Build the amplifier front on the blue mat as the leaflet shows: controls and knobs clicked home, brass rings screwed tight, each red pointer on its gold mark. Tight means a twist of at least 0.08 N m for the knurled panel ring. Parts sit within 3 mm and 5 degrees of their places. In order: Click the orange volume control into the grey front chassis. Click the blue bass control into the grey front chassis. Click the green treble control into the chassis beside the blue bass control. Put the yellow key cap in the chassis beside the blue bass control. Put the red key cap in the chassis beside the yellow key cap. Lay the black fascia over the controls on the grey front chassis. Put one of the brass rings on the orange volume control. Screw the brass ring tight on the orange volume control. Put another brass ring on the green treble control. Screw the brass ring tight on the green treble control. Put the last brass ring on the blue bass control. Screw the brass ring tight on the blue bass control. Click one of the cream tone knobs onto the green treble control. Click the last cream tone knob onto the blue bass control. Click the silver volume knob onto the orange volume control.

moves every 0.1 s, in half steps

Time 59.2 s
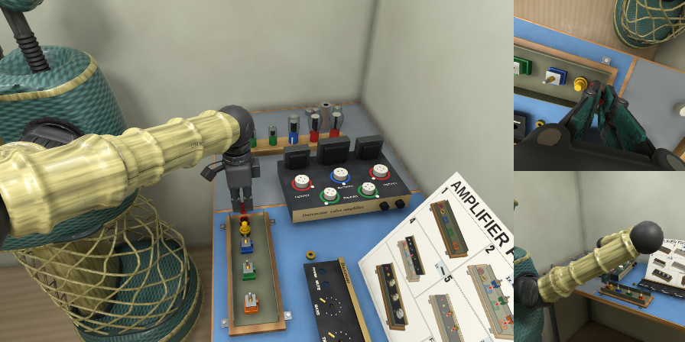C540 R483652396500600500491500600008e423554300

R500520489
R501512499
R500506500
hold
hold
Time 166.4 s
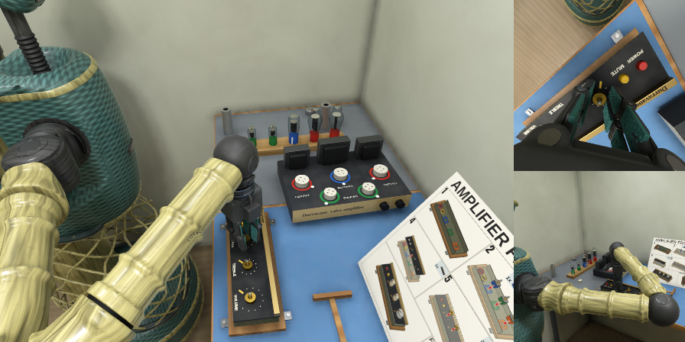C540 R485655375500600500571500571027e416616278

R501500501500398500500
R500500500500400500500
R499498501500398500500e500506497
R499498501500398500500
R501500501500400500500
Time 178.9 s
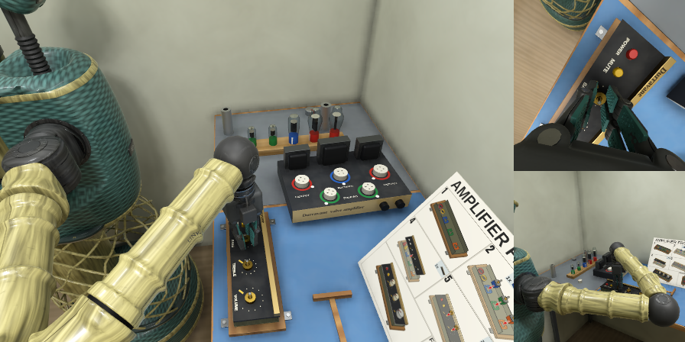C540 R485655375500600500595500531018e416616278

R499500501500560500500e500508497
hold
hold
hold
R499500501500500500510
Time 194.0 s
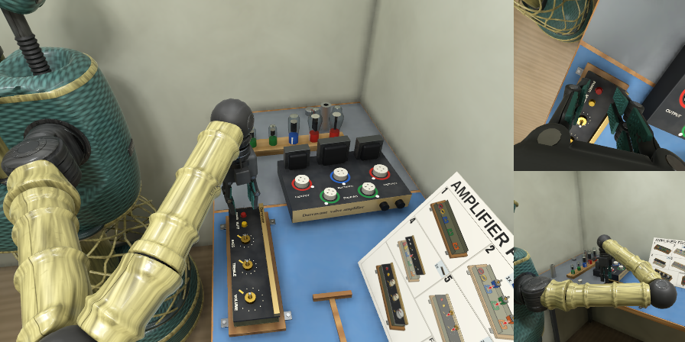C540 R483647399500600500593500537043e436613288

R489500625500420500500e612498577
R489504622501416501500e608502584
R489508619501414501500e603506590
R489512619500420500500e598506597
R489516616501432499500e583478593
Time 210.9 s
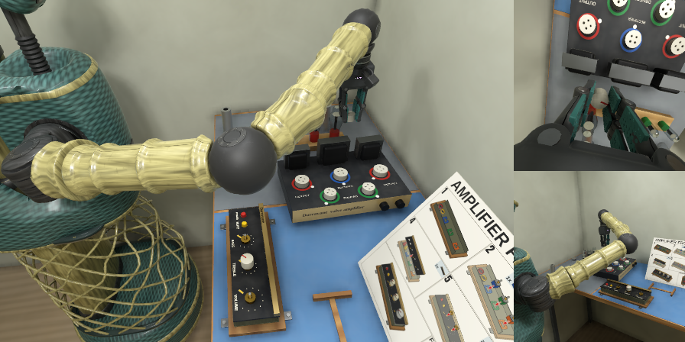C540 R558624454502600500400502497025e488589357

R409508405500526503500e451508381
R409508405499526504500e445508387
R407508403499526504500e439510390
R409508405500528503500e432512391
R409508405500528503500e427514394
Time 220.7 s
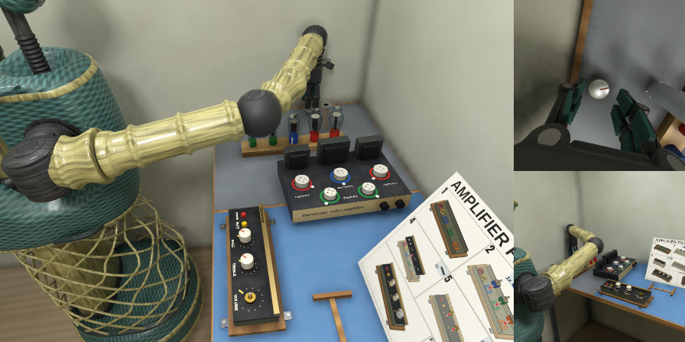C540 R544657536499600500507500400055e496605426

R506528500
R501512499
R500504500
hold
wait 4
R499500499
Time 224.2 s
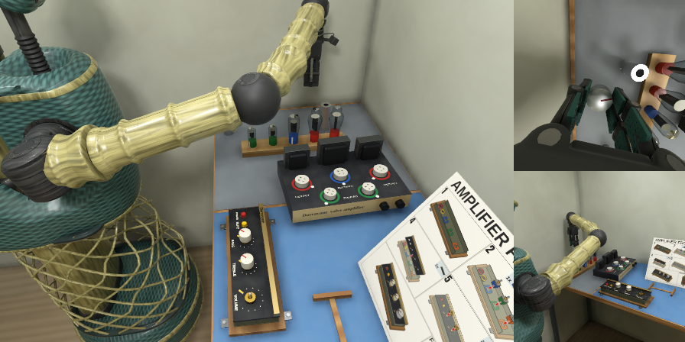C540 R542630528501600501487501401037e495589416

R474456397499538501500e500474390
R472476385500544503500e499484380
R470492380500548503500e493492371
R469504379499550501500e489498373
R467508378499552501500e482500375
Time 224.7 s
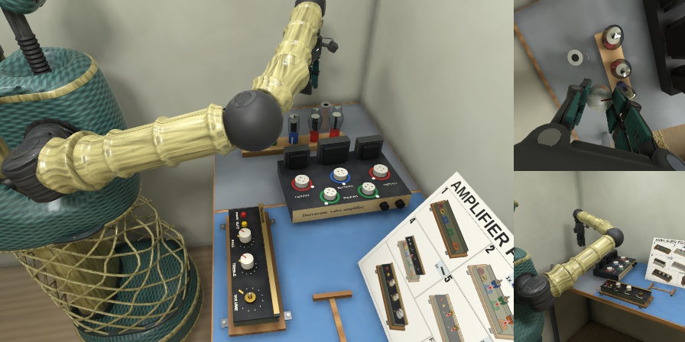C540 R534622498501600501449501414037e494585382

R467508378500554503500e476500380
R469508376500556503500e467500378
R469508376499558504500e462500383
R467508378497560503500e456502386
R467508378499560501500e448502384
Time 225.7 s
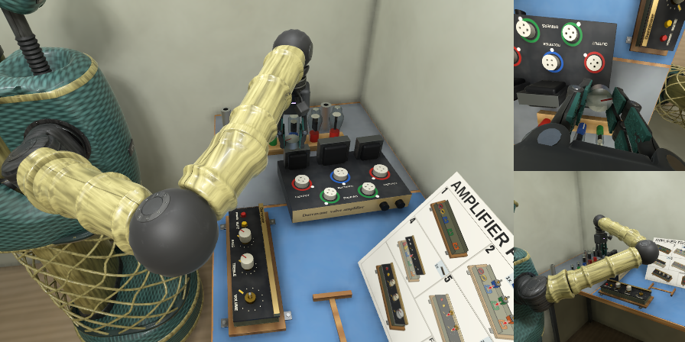C540 R516626427501600501401501513037e466587319

R467508375500558503500e417522404
R469508376499556501500e416522414
R469508379499554501500e412526419
R467508378499552501500e408528423
R467508375499550501500e405530429
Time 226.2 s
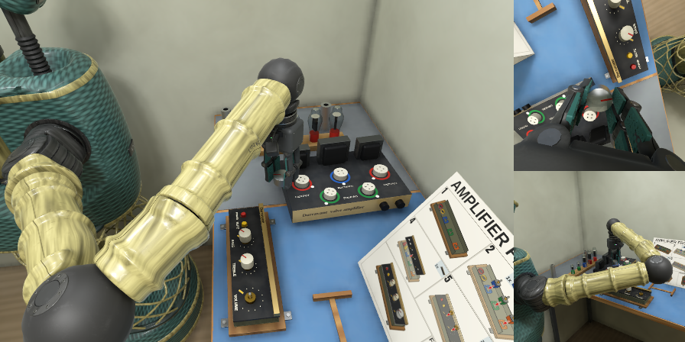C540 R508628397501600501418500557037e441594294

R469508376499548501500e407536436
R467510378499544501500e405540443
R467512378499540501500e405544448
R468516381499536501500
R470524386497532500500
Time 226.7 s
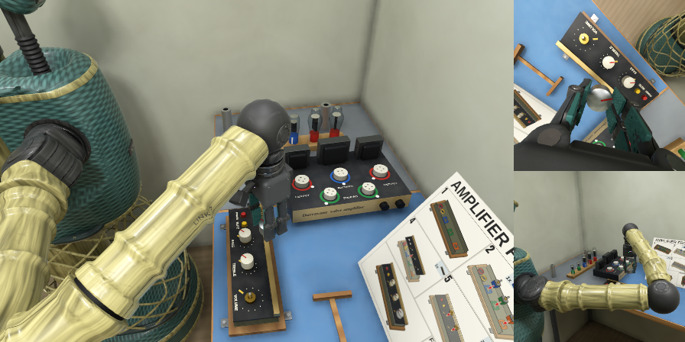C540 R498631360501600501451499587037e414605279

R474534400497524500500
R478542416499516501500
R485546444499508501500
R491548469
R495538487
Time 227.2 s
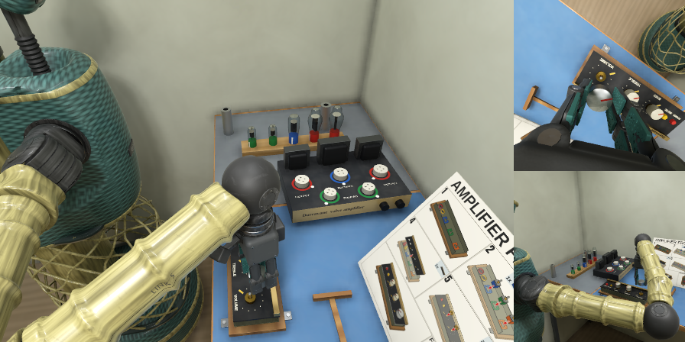C540 R493642340500600500463500593037e398614273

R497522497
R499510501
R500504500
hold
hold
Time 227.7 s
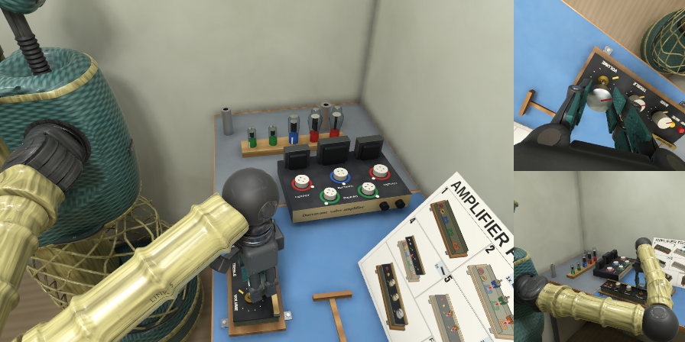C540 R493646339500600500463500593037e396615273

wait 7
R500500503
hold
R500498503
hold
hold
R493502499
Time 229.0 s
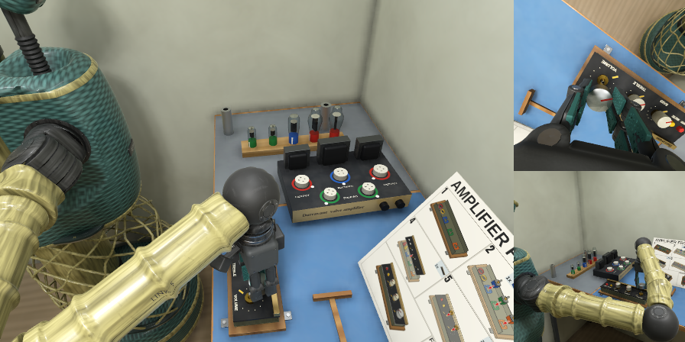C540 R493646339500600500463500593037e396615273

R484506496500498500500
R482506496
R483506498500498500500
R486510498
R489514497500498500500
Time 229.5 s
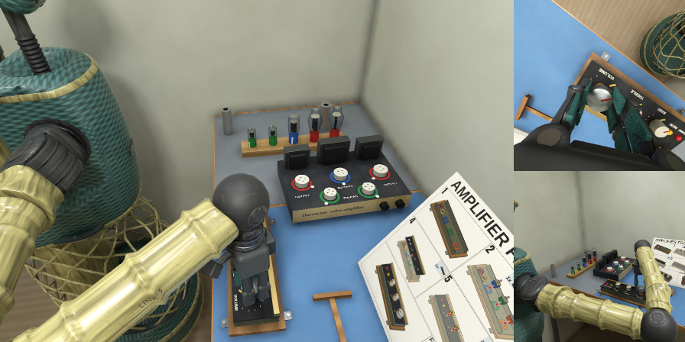C540 R489648338500600500462500592037e392617272

R496514499
R499512501
R499508501
hold
hold
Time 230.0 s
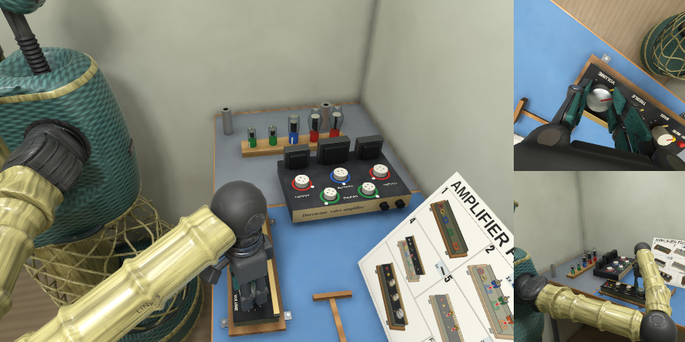C540 R488651338500600500461500592037e391618271

R499504501
R499508501
R499510501
R499510501
R499516501
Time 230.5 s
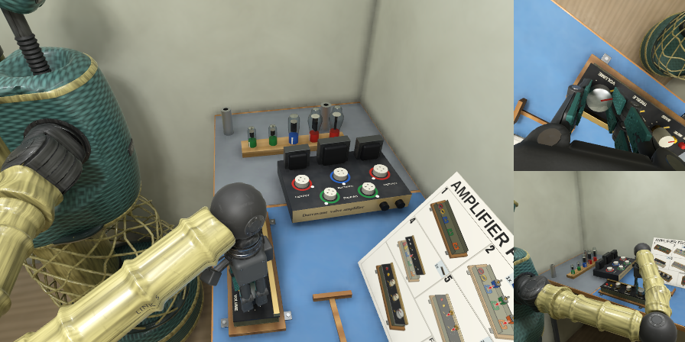C540 R488652338501600500461500592037e390618271

R499520501
R499524501
R499528501
R499530501
R499532501
R499532501
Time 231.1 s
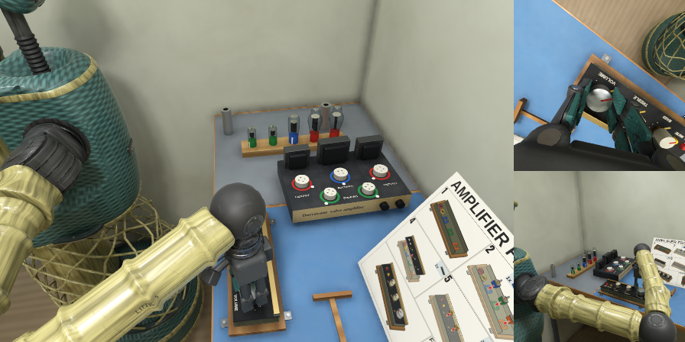C540 R488652338501600500461501592037e390618271

R499534501
hold
R499532501
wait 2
R499526501
R499518501
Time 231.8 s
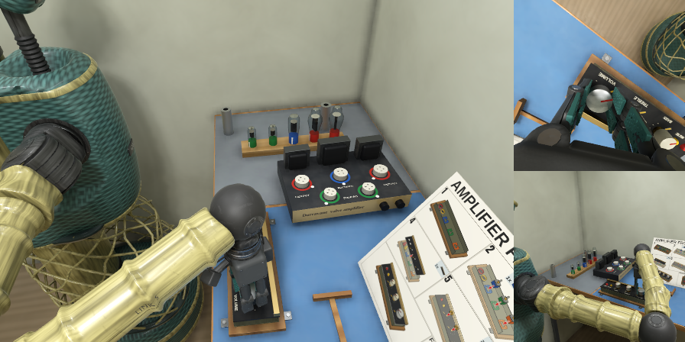C540 R488652338501600500461501592037e390618271

R499510501
R499502501
R499498501
R499494501
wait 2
R499494501499500501511
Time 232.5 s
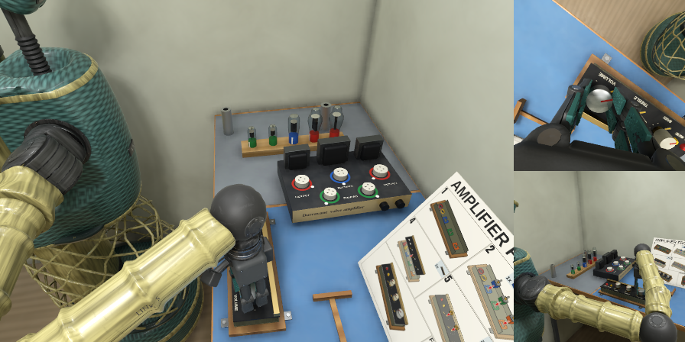C540 R489652338501600500461500592037e390618271

hold
hold
hold
hold
hold
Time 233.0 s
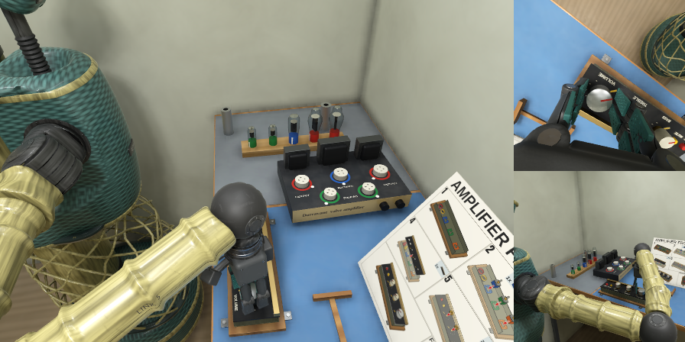C540 R488652338500600500461501592048e390618271

hold
R500482503
R500462503
R499440501
R499424501500500500540
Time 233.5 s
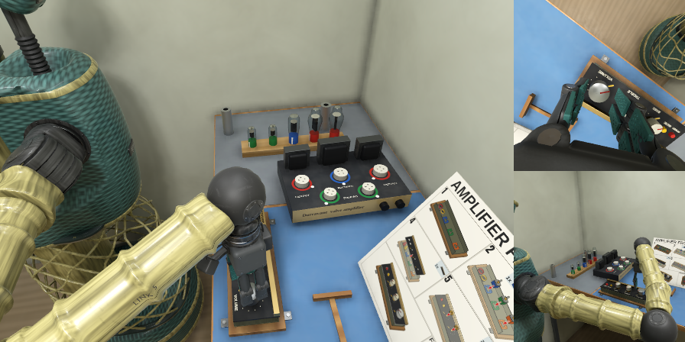C540 R488644338500600500461501592049e392616272

R501420501500500500540
R501424501501500501540
R501434501500500500540
R499448501499500501522
R499464501
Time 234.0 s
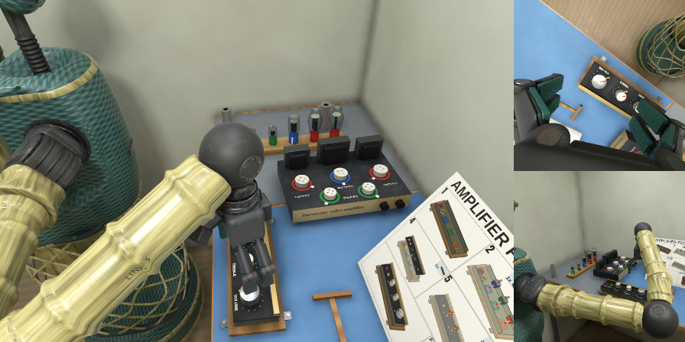C540 R488625338500600500461500592112e397612273

R501478501
R500488503
hold
hold
R500500500
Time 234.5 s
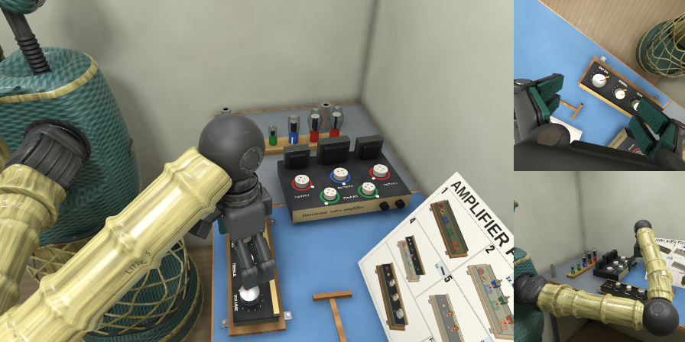C540 R488622338500600500461500592112e398611273

hold
hold
hold
hold
hold
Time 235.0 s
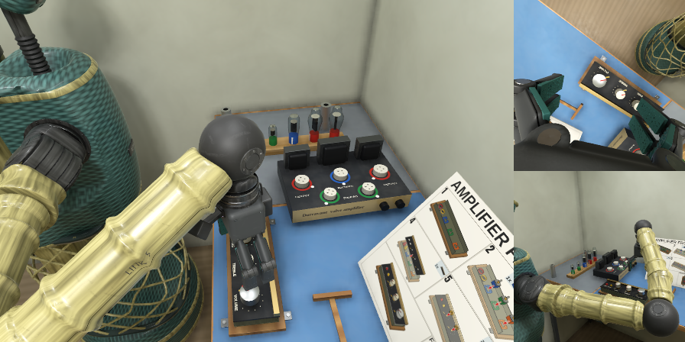C540 R488622338500600500461500592112e398611273

hold
hold
hold
hold
hold
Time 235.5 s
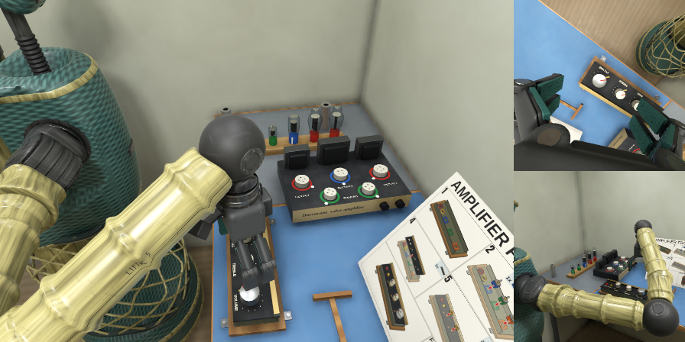C540 R488622338500600500461500592112e398611273

done
